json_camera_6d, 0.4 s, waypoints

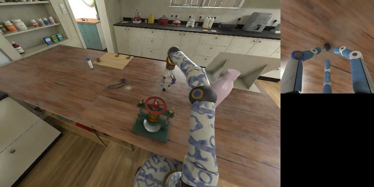R 200 -70 760, -2 70 72, -94 -26 23, 40, tips 0 -28 146, 24 14 146, -24 14 146. Base. Head 20 46. Camera 557, 0 -70 -72
{"arm": {"position": [0.200, -0.070, 0.760], "rotation": [-0.344, 0.670, -0.657, -0.939, -0.258, 0.229], "gripper": 0.040, "thumb": [0.000, -0.028, 0.146], "index": [0.024, 0.014, 0.146], "middle": [-0.024, 0.014, 0.146]}, "base": [0.000, 0.000, 0.000], "head": [0.349, 0.800]}

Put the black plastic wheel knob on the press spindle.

{"arm": {"position": [0.199, -0.042, 0.788], "rotation": [-0.345, 0.673, -0.654, -0.939, -0.258, 0.229], "gripper": 0.040, "thumb": [0.000, -0.027, 0.146], "index": [0.024, 0.014, 0.146], "middle": [-0.024, 0.014, 0.146]}, "base": [0.000, 0.000, 0.000], "head": [0.348, 0.800]}
